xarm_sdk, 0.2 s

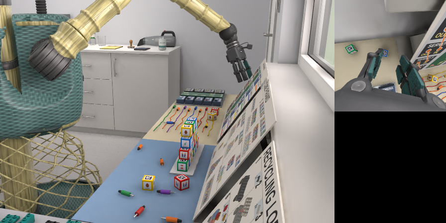R 944 -195 856, 24 -38 -89, -84 -54 1, 44. Base. Camera 111 -1584 1168, 29 91 -29, 95 -30 0
arm.set_servo_cartesian([944.4, -195.3, 856.1, 179.7, -26.9, -57.0])
arm.set_gripper_position(337)
base.move(0.0, 0.0, 0.0)

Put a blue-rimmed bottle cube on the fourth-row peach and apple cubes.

arm.set_servo_cartesian([967.8, -198.1, 818.7, 180.2, -28.0, -54.9])
base.move(0.1, 0.1, 0.0)
